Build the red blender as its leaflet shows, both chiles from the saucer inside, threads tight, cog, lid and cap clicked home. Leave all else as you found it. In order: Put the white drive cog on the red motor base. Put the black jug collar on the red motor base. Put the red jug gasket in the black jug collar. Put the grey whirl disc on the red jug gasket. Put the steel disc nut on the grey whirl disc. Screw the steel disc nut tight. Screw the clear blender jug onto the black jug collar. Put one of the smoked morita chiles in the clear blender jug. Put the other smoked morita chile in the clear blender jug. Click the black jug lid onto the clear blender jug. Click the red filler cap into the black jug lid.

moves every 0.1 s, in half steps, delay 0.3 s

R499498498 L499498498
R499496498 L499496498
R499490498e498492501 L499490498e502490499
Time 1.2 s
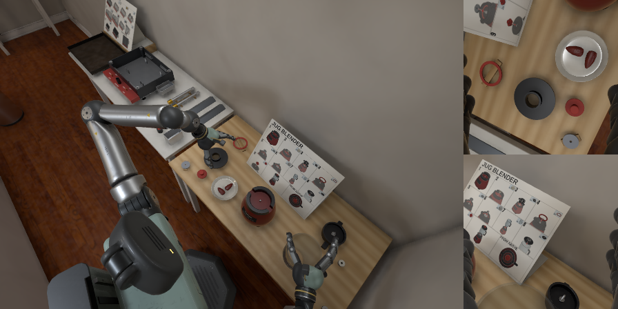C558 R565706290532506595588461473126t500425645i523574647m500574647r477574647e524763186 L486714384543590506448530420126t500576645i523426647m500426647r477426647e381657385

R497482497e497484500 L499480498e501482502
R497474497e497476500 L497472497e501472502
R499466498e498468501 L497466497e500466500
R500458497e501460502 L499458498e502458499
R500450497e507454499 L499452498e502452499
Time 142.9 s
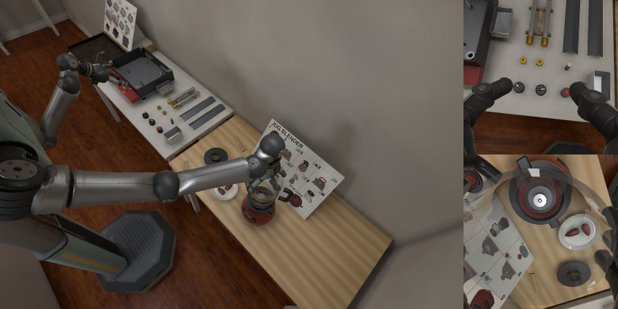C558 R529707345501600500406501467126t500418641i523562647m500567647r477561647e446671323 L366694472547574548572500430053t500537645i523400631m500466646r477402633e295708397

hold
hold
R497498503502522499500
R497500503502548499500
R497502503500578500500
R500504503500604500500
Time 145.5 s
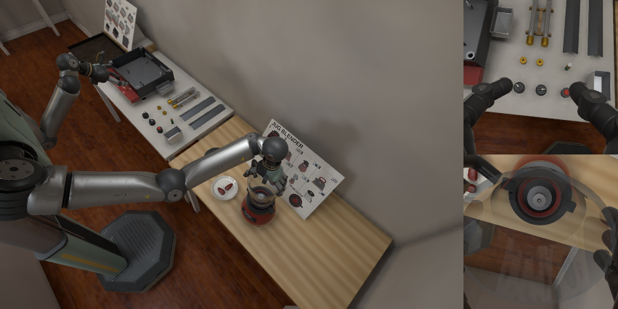C558 R530708345500600502586501449126t500417641i523561647m500567647r477561647e453662320 L366694472547574548572500430053t500537645i523400631m500466646r477402633e295708396

R490510501499614498500e493512501
R491510502500616500500e494508505
R493510504500616500500e497504508
R494508505500610500500e496500511
R494508505500594500500e498498513
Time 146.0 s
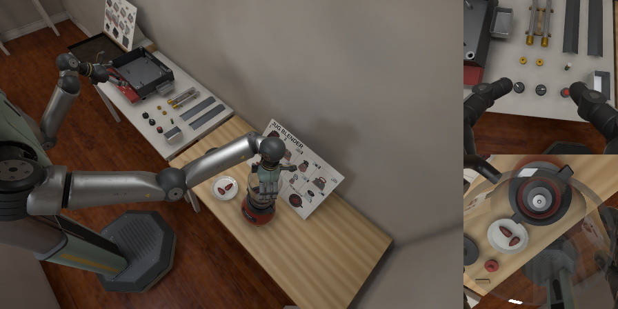C558 R530708344502600502495502400126t500417641i523561647m500566647r477561647e453662320 L366694472547574548572500430053t500537645i523400631m500466646r477402633e295708396

R495508504500572500500e498498513
R495508504500554500500e498500510
R497508503500542500500e497502508
R497508503501534502500e496500511
R497508503501528502500e498498513
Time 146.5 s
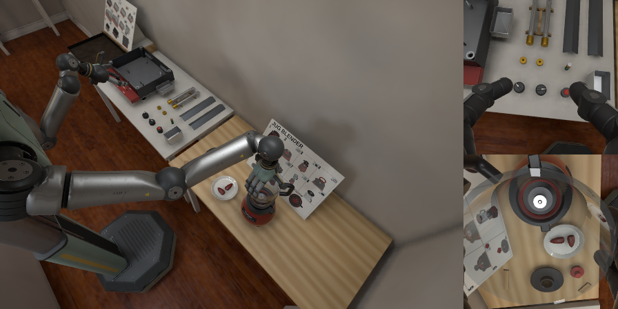C558 R529708345502600500416502445126t500417641i523562647m500567647r477561647e453661321 L366694472547574548572500430053t500537645i523400631m500466646r477402633e295708396

R497508503500524500500e498498510
R496508501500520500500e498502510
R497508500500516500500e497504505
R497508500500512500500e497504505
R497508500500510500500e497502508
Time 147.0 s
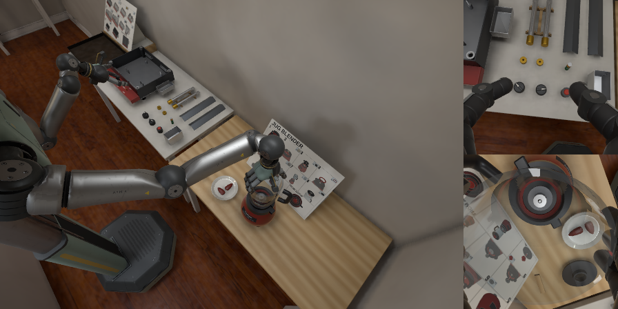C558 R529708346502600500403502474126t500417641i523562647m500567647r477561647e453660322 L366694472547574548572500430053t500537645i523400631m500466646r477402633e295708396

R497508500500510500500e498500510
R498508501500510500500e498500510
R498508501500510500500
R497508500500510500500
R497508500500510500500
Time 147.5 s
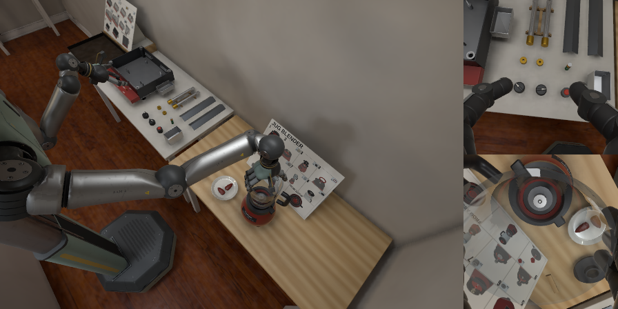C558 R529708346502600500401502486126t500417641i523562647m500567647r477561647e453660322 L366694472547574548572500430053t500537645i523400631m500466646r477402633e295708397

R498508501500510500500
Ri500477502m500491502r500478502
R497508500501508502500
hold
R497508500500510500500
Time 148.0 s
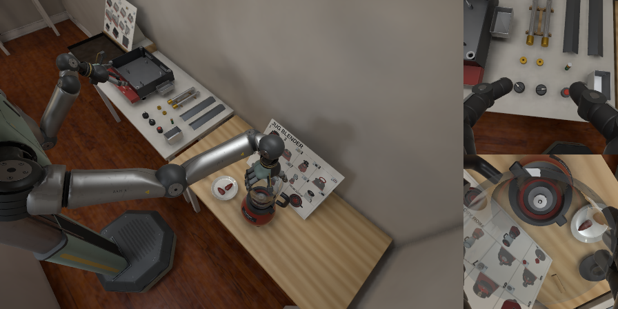C558 R529708346502600499400501492126t500418641i523562647m500567647r477561647e453660323 L366694472547574548572500430053t500537645i523400631m500466646r477402633e295708397

hold
R497508500501510502500
R497508500503512500500
hold
R499498498500498500500
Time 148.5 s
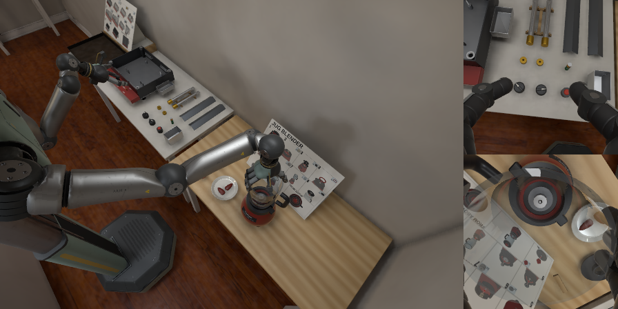C558 R529708346502600499400502494126t500418641i523562647m500567647r477561647e453659323 L366694472547574548572500430053t500537645i523400631m500466646r477402633e295708397

hold
R500498500
hold
hold
R496494498500500500500
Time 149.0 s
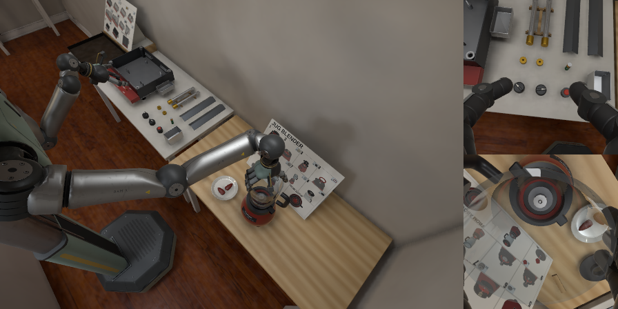C558 R530708346501600499400501492126t500418641i523562647m500567647r477561647e453660322 L366694473547574548572500430053t500537645i523400631m500466646r477402633e295708397

hold
hold
hold
hold
R494498500t500520508i500482502m500493502r500484502
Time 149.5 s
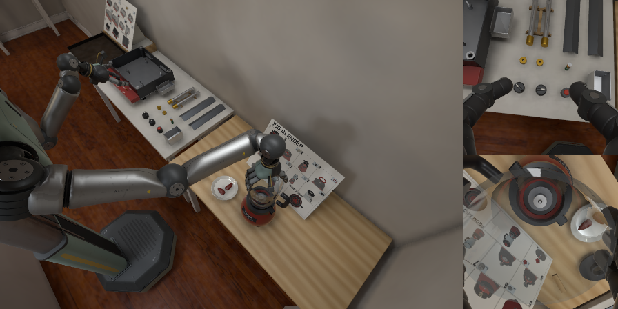C558 R530708346501600499400501492126t500418641i523562647m500567647r477561647e453659322 L366694472547574548572500430053t500537645i523400631m500466646r477402633e295708397

Rt500507503i500494501m500498501r500495501
R496498501500504500500t500499500i500501500m500501500r500501500
R497498500
hold
Rt500501500i500501500m500501500r500500501
Rt500499499i500503501m500503501r500502501
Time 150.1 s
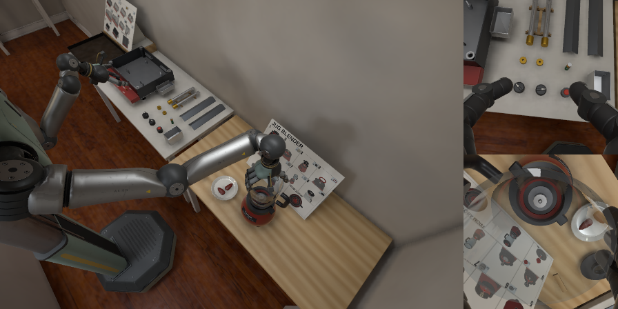C558 R530708346501600499400501494126t500415640i523563647m500569647r477563647e453659323 L366694472547574548572500430053t500537645i523400631m500466646r477402633e295708397

Rt500497497i500508500m500508499r500509500
Rt500495496i500515496m500511496r500515496
Rt500494496i500516494m500513493r500516494
Rt500494495i500514492m500513491r500514492
Rt500497497m500506495
Rt500499499m500501498
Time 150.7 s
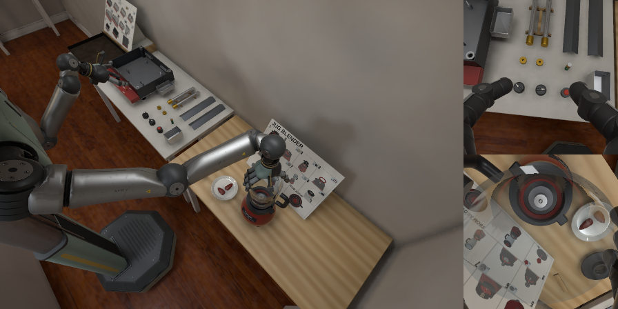C558 R530708346501600499400501494126t500413638i523573646m500578645r477573646e453659323 L366694472547574548572500430053t500537645i523400631m500466646r477402633e295708397

Rt500501501i500502499
Rt500502502
Rt500503502
hold
hold
hold
